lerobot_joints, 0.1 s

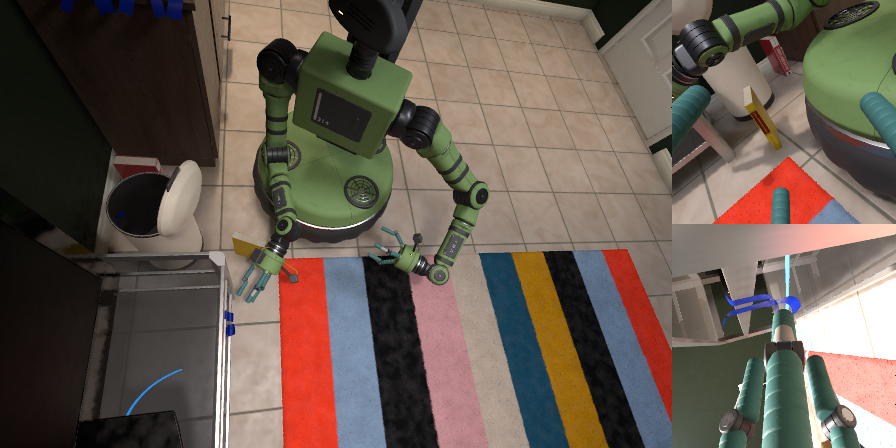R joints 14 -7 -33 84 -55 -47 124, 617 -31 289, 95 -10 -29, -31 -40 -86, 38. L joints -10 61 -16 83 -34 91 -114, 295 261 310, -9 -99 -7, -100 8 5, 102. Torso joints 164. Camera 785 84 1318, -44 3 -90, -36 91 21
{"right_j1.pos": 14.1, "right_j2.pos": -7.1, "right_j3.pos": -32.6, "right_j4.pos": 83.7, "right_j5.pos": -54.8, "right_j6.pos": -47.2, "right_j7.pos": 123.9, "right_grip.pos": 37, "left_j1.pos": -9.7, "left_j2.pos": 60.6, "left_j3.pos": -16.0, "left_j4.pos": 83.4, "left_j5.pos": -33.8, "left_j6.pos": 90.7, "left_j7.pos": -113.9, "left_grip.pos": 100, "t1.pos": 163.5}

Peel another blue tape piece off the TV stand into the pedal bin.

{"right_j1.pos": 18.4, "right_j2.pos": -6.6, "right_j3.pos": -30.4, "right_j4.pos": 77.2, "right_j5.pos": -53.7, "right_j6.pos": -43.5, "right_j7.pos": 125.7, "right_grip.pos": 37, "left_j1.pos": -9.6, "left_j2.pos": 60.6, "left_j3.pos": -16.0, "left_j4.pos": 83.3, "left_j5.pos": -33.8, "left_j6.pos": 90.7, "left_j7.pos": -113.9, "left_grip.pos": 100, "t1.pos": 163.5}
